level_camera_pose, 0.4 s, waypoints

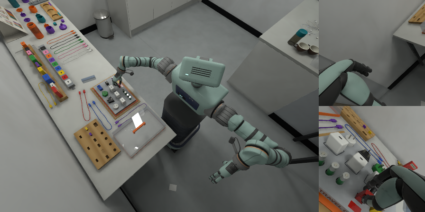R -261 959 644, -1 100 -2, -78 -2 -63, 7, tips 12 27 104, 20 46 106, 5 47 105. L 312 713 26, 0 100 0, 72 0 69, 81, tips 13 10 103, 18 -89 104, 3 -90 105. Base. Camera 1019, 5 90 44, 100 -6 0
R435740411499600498422498437007t500500500i500500500m500500500 L578678257500600500572500569081t500500500i500500500m500500500 B500500500

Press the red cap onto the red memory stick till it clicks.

R435735410499600498422498437020t500492500i500511499m500510500
